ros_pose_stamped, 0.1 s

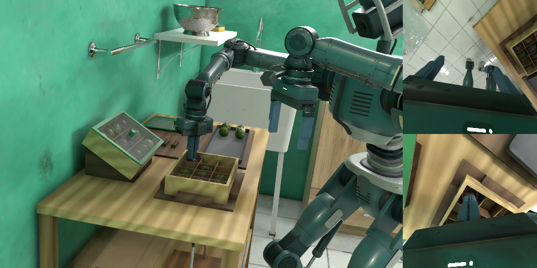R 517 -211 825, -1 0 -100, -98 -19 1, 2. L 476 223 1030, 0 0 -100, 0 -100 0, 110. Base. Camera 1053 1034 1318, -39 -87 -30, -92 38 9
right_pose: {position: {x: 0.5166, y: -0.2107, z: 0.8252}, orientation: {x: 0.770, y: -0.637, z: -0.003, w: 0.002}}
right_gripper: {position: 0.0020}
left_pose: {position: {x: 0.4763, y: 0.2230, z: 1.0300}, orientation: {x: 1.000, y: 0.000, z: 0.000, w: 0.000}}
left_gripper: {position: 0.1100}
base: {forward: 0.0000, left: 0.0000, turn_left: 0.000}

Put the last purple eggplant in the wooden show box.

right_pose: {position: {x: 0.5164, y: -0.2110, z: 0.8251}, orientation: {x: 0.770, y: -0.637, z: -0.003, w: 0.002}}
right_gripper: {position: 0.0133}
left_pose: {position: {x: 0.4762, y: 0.2230, z: 1.0301}, orientation: {x: 1.000, y: 0.000, z: 0.000, w: 0.000}}
